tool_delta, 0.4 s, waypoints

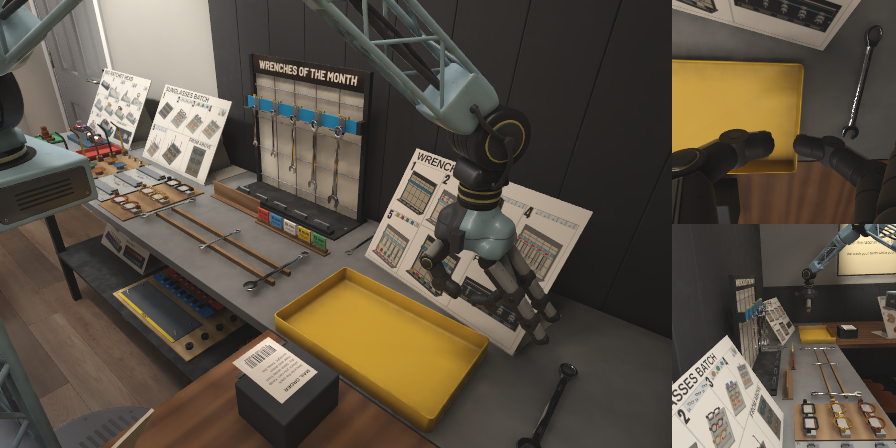R 227 430 538, 7 100 -2, 75 -6 -66, 18, tips 0 -22 158, 30 122 159, 0 19 160, -30 125 157. Camera 1437, 1 48 88, 100 -3 0

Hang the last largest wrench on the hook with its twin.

R513614527496496501500t500499499i500503497m500500500r500499501
